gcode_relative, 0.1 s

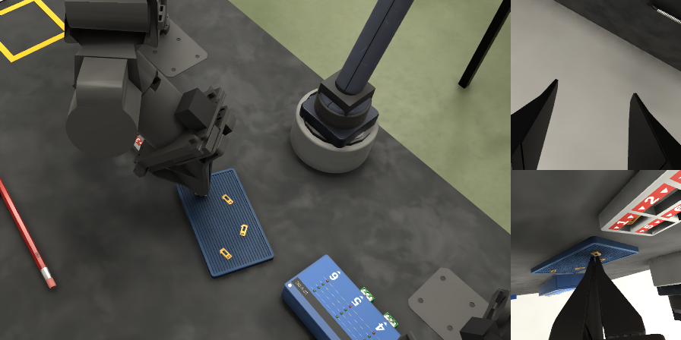R 179 -39 870, -37 58 -72, -84 -54 -1, 2. L 285 269 997, 84 -32 -44, 17 92 -35, 75. Camera 437 245 1457, -45 -36 -82, -73 67 10

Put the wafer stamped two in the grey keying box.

T1 G91 G1 X0.0 Y0.0 Z0.0 A0.0 B0.0 C0.0 S13.0
